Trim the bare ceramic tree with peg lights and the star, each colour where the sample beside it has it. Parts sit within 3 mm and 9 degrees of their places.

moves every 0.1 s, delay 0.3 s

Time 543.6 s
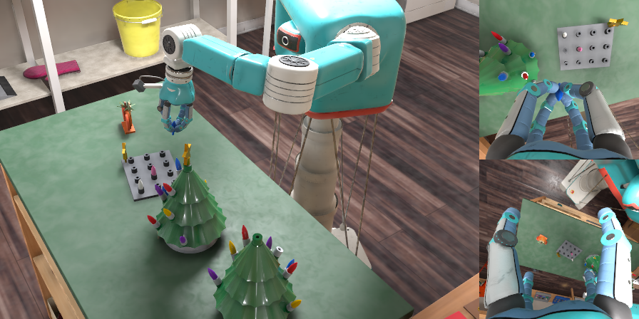C538 R482620627501600500518500402126t500427623i572500623m500572623r428500623e487601690 L468688524486599495415490552007t500510622i510500622m500490623r490500622e528634480

L531480460497503505500
L531484459497504505500
L531486458498504505500
L531489458498503505500
L531492457497503505500
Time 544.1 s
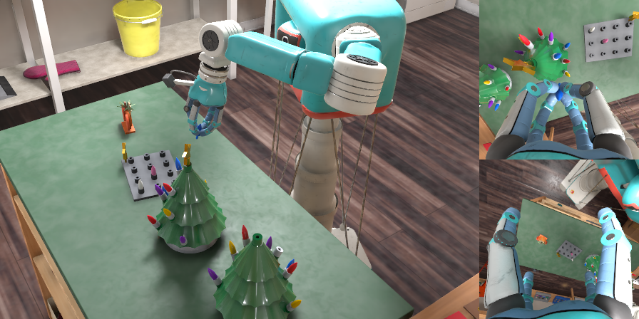C538 R482620627501600500518500402126t500427623i572500623m500572623r428500623e487601690 L484676503475596491420485558007t500510622i510500622m500490623r490500622e556627470

L531496457497503505500
L532500457498502504500
L532505457498502504500
L532508458498502504500e542501515
L532512459498502504500
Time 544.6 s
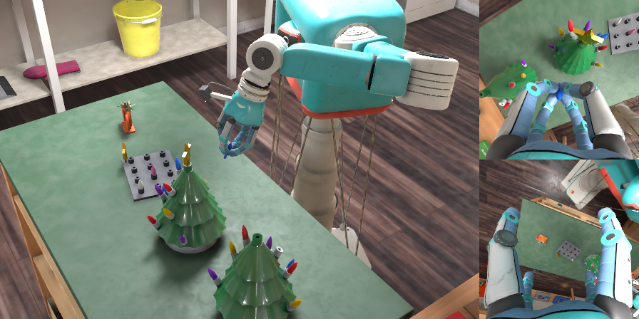C538 R482620627501600500518500402126t500427623i572500623m500572623r428500623e487601690 L500673479465593488425480563007t500510622i510500622m500490623r490500622e588625470

L531515460499502503500
L531518461499502502500
L530520463498502502500
L527522466498501502500
L523523470499501502500e508506503
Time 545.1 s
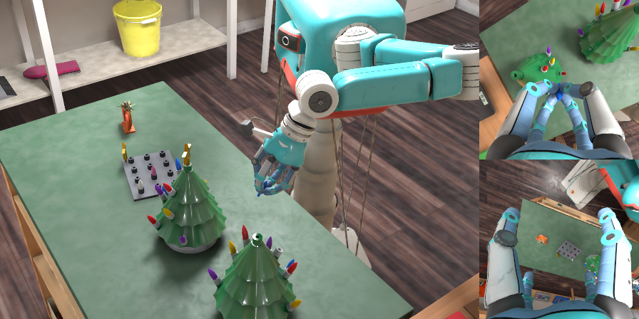C538 R482620627501600500518500402126t500427623i572500623m500572623r428500623e487601690 L517679456459590487429477566007t500510622i510500622m500490623r490500622e609625478

L513519480e503507499
L504513490
L500506496
L500501499
hold
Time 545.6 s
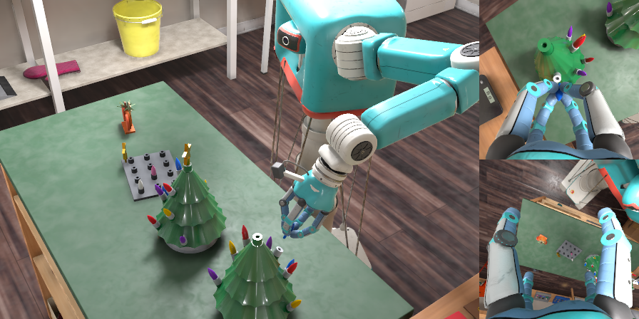C538 R482620627501600500518500402126t500427623i572500623m500572623r428500623e487601690 L528691441455588486431476568007t500510622i510500622m500490623r490500622e615627481

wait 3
L500499501
hold
L500499500
hold
hold
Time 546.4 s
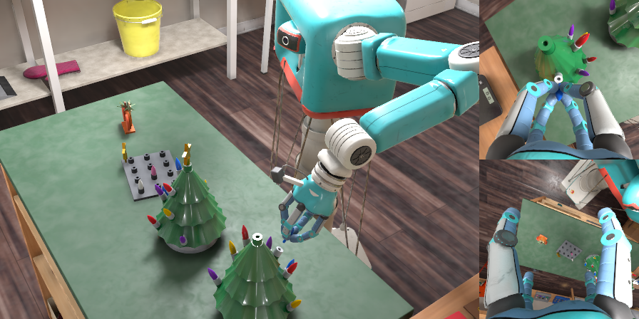C538 R482620627501600500518500402126t500427623i572500623m500572623r428500623e487601690 L528692441456589486431476568007t500510622i510500622m500490623r490500622e615627481

L500502500499500501500
L499505499498500501500
L498507499498499501500
L497507499
L497506499
L497506498
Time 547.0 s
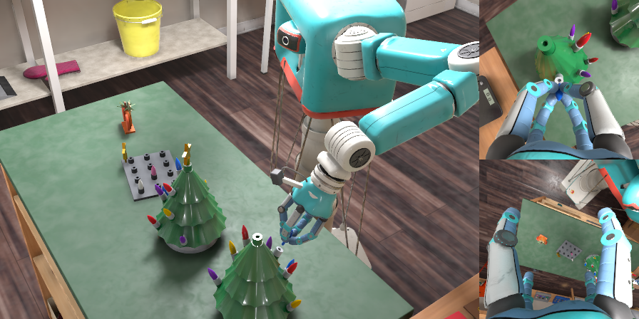C538 R482620627501600500518500402126t500427623i572500623m500572623r428500623e487601690 L527694440455588484431477568007t500510622i510500622m500490623r490500622e614627481

L497505498
L498504499
L499503500
L500501500t500493496i488500493m500512493r512500493
Lt500498499i496500498m500504498r504500498
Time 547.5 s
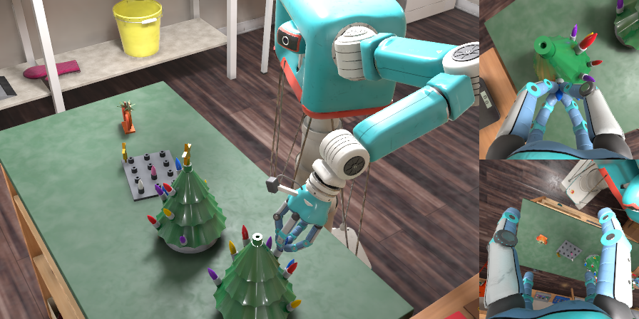C538 R482620627501600500518500402126t500427623i572500623m500572623r428500623e487601690 L525698439455588484431477568007t500510622i510500622m500490623r490500622e612627479

Lt500501500i501500500m500499500r499500500
Lt500502500i502500500m500498500r498500500
Lt500503500i503500500m500497500r497500500
Lt500503500i503500500m500497500r497500500
hold
Li502500500m500496500r497500500
Lt500501500i502500500
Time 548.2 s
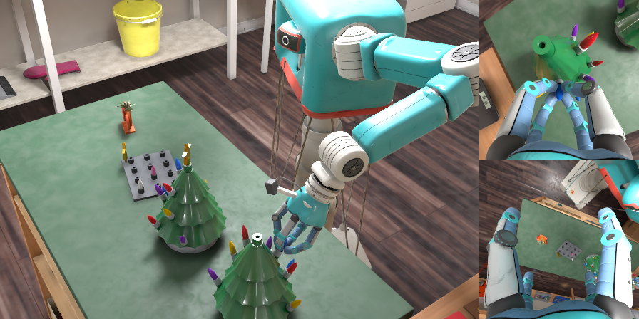C538 R482620627501600500518500402126t500427623i572500623m500572623r428500623e487601690 L525698439455588484430477568012t500513623i513500623m500488623r488500623e611627479

Lt500501500r498500500
L501497500t500501500
L504491501
L506484504
L503477510
L496471517500500499500t500504500i504500500m500496500r496500500
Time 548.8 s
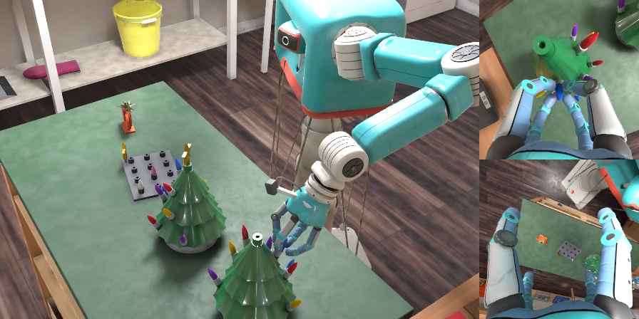C538 R482620627501600500518500402126t500427623i572500623m500572623r428500623e487601690 L525698439455588484430477568019t500516623i516500623m500484623r484500623e611627479

L486468524500500498500
L478466530501500497500m500497500e492499495
L472467534501500497500e485501490
L470470535501500497500
L469475536502500497500
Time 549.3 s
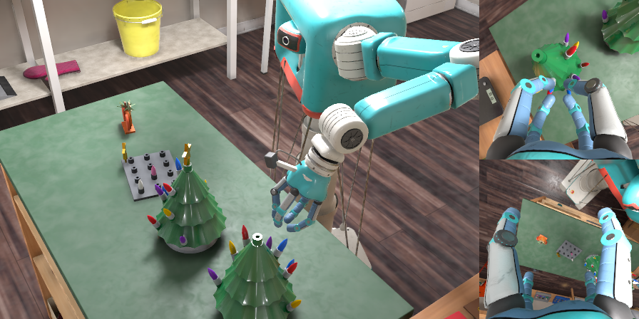C538 R482620627501600500518500402126t500427623i572500623m500572623r428500623e487601690 L524686446456588483430478568024t500519623i518500623m500481623r482500623e614625481

L467479538502500497500
L466483539502500496500
L465487539502500496500
L464491539502500495500
L464496540502500495500
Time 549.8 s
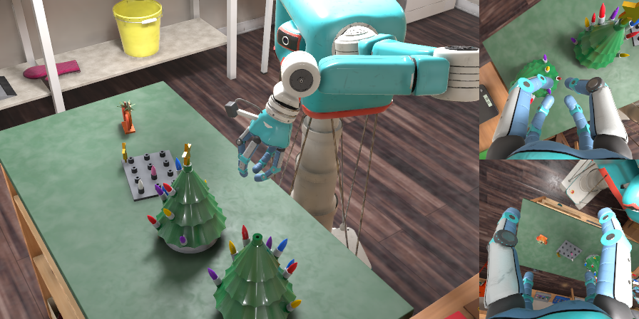C538 R482620627501600500518500402126t500427623i572500623m500572623r428500623e487601690 L508671466461591486429480567026t500520623i520500623m500480623r480500623e601624474

L464500540502500495500
L465504540502501495500e442502501
L465507540502501494500e442501506
L465509540502500494500
L466514539502500494500
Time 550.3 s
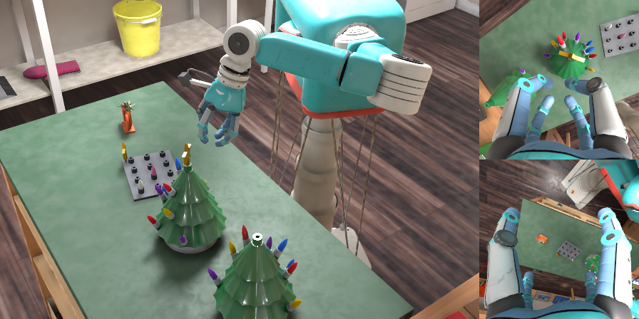C538 R482620627501600500518500402126t500427623i572500623m500572623r428500623e487601690 L488668488470595489427485567026t500520623i520500623m500480623r480500623e572626468

L467517538502500494500
L467518537503500495500
L468520537503500495500
L468523536502500495500
L468525535501500495500
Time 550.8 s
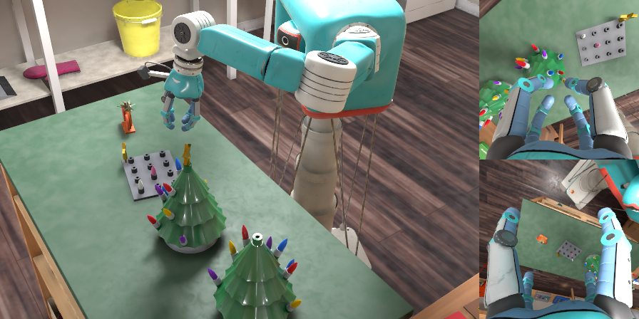C538 R482620627501600500518500402126t500427623i572500623m500572623r428500623e487601690 L469675510482598493426491567026t500520623i520500623m500480623r480500623e540629475

L469526534502500496500e463511532
L470527533502501497500e465515534
L470527532501501497500e468519536
L470529532501500497500e471520539
L470530532501500498500
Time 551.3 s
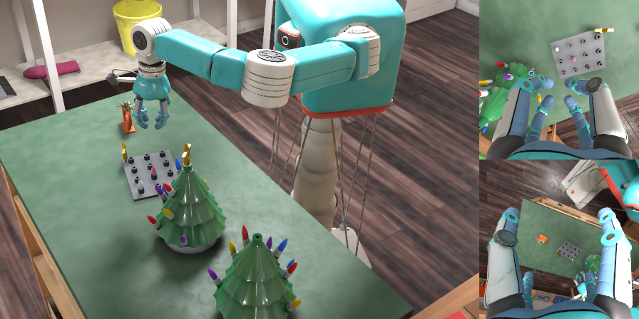C538 R482620627501600500517500402126t500427623i572500623m500572623r428500623e487601690 L452689530492600497425496566026t500520623i520500623m500480623r480500623e516636490

L472531531501500498500
L475531527501500499500
L478529523501500499500
L486522515
L493514507
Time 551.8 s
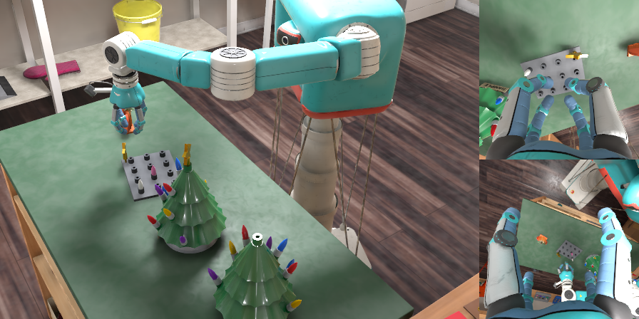C538 R482620627501600500518500402126t500427623i572500623m500572623r428500623e487601690 L435706547499600500425499567026t500520623i520500623m500480623r480500623e500647513

L498506501
L500501500
hold
hold
hold
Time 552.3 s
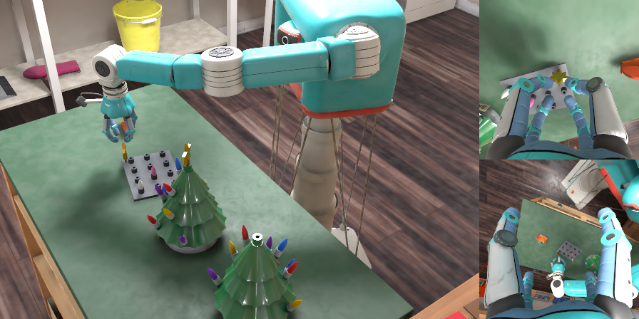C538 R482620627501600500518500402126t500427623i572500623m500572623r428500623e487601690 L428717554500600500425500567026t500520623i520500623m500480623r480500623e496654528

hold
hold
L502498500
hold
hold
hold
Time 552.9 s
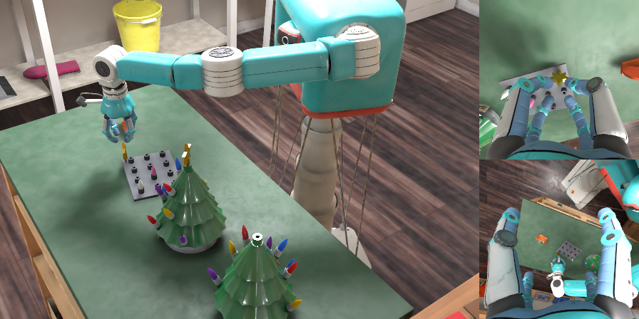C538 R482620627501600500518500402126t500427623i572500623m500572623r428500623e487601690 L428717554500600500425499567026t500520623i520500623m500480623r480500623e496654528

L501506499500498500500
L502513499500497500500
L502516500500498500500
L501514501500499500500
L501512501
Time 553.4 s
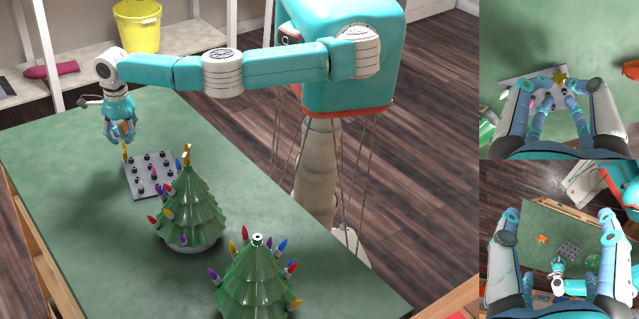C538 R482620627501600500518500402126t500427623i572500623m500572623r428500623e487601690 L428719554500600500424500565026t500520623i520500623m500480623r480500623e496655528

L500510500t500497500i497500500m500504500r503500500
L500507500t500496500i496500500m500505500r504500500
L501504500
L501501500t500496500i496500500m500505500r504500500
Lt500496500i496500500m500505500r504500500
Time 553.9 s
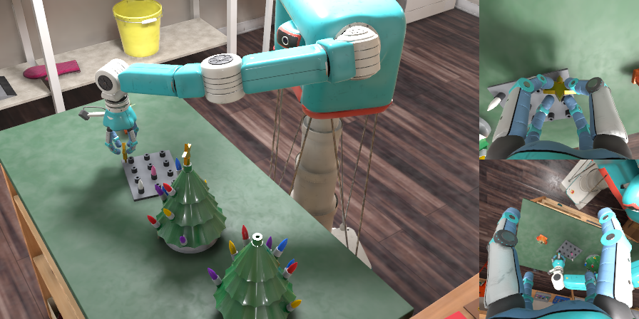C538 R482620627501600500518500402126t500427623i572500623m500572623r428500623e487601690 L428727554500600500423500564024t500519623i519500623m500481623r481500623e496660530

Lt500496500i496500500m500505500r504500500
Lt500496500i496500500m500505500r504500500
Lt500496500i495500500r505500500
Lt500499500i498500500m500503499r501500500
Lt500496497i493500496m500509495r507500496
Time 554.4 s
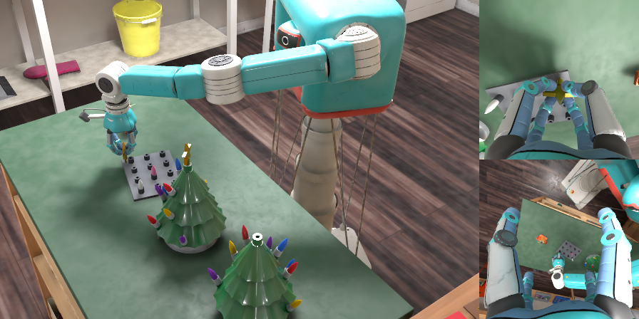C538 R482620627501600500518500402126t500427623i572500623m500572623r428500623e487601690 L428728554500600500423500564012t500513623i514500623m500487624r486500623e496660530

Lt500492495i487500492m500515491r513500492
Lt500489493i484500490m500517489r516500490
L501497500m500516490
L501489500t500491495i486500492m500515491r513500493
L502479499
L505473491500497500500
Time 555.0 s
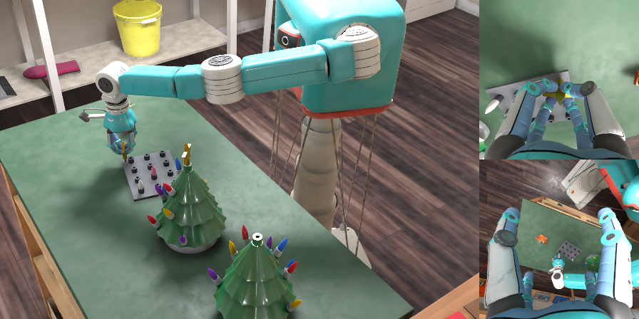C538 R482620627501600500518500402126t500427623i572500623m500572623r428500623e487601690 L428728554500600500423500564008t500511622i512500622m500490623r489500622e496660530

L508472480500494500500
L512471468500491500500
L515470461500490500500
L517470457500490500500
L517471457501489500500
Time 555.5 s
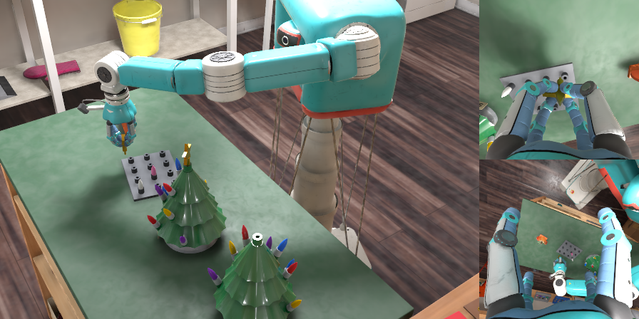C538 R482620627501600500518500402126t500427623i572500623m500572623r428500623e487601690 L430718550500600500421500561007t500511622i511500622m500490622r489500622e497654523

L518471457501489500500
L519472456500490499500
L520473456500490499500
L521474457500489500500
L522475457500489500500
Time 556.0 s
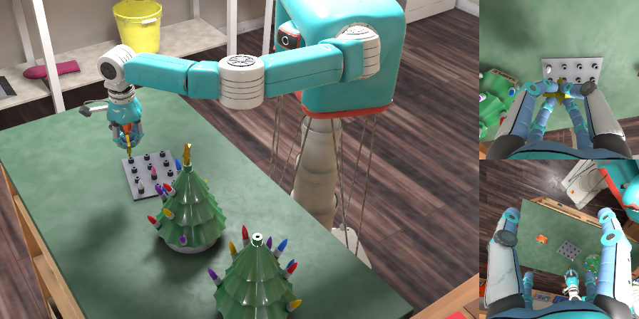C538 R482620627501600500518500402126t500427623i572500623m500572623r428500623e487601690 L438703527499600501410499544007t500511622i511500622m500490622r489500622e507645501

L523475456500490500500
L524476457500490500500
L525477457500490500500
L527478458500490499500
L528479458500489499500
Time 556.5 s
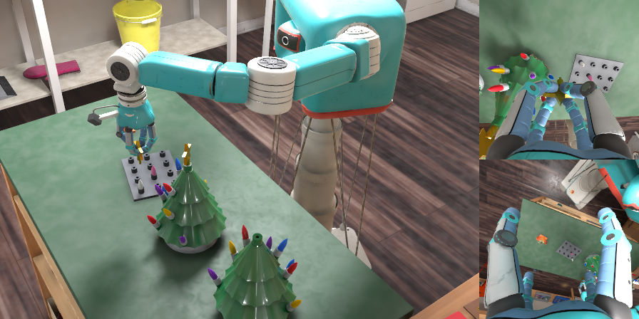C538 R482620627501600500518500402126t500427623i572500623m500572623r428500623e487601690 L449689503500600501403499525007t500511622i511500622m500490622r489500622e521638485

L530481459500489500500
L531482459499490500500
L533483460499490500500
L535484460500489500500
L537487462500489500500
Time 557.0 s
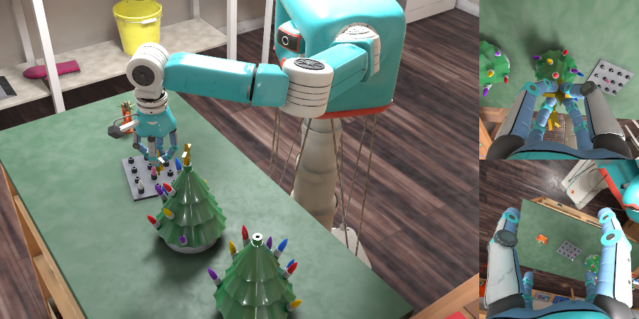C538 R482620627501600500518500402126t500427623i572500623m500572623r428500623e487601690 L464678479500600501400500505007t500511622i511500622m500490622r489500622e536633475

L538489463500490500500
L540490464500490499500
L542491465500490499500
L543493467500490500500
L543496469500489500500
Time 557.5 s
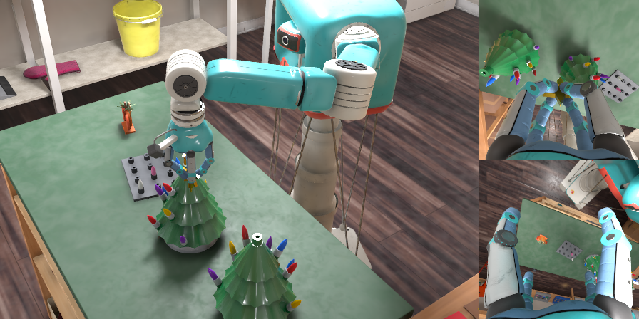C538 R482620627501600500518500402126t500427623i572500623m500572623r428500623e487601690 L483671457499600500401499485007t500511622i511500622m500490622r489500622e554630469

L541499472500490500500
L536503476500492500500
L524506484500494500500
L512508492499496500500
L504505498
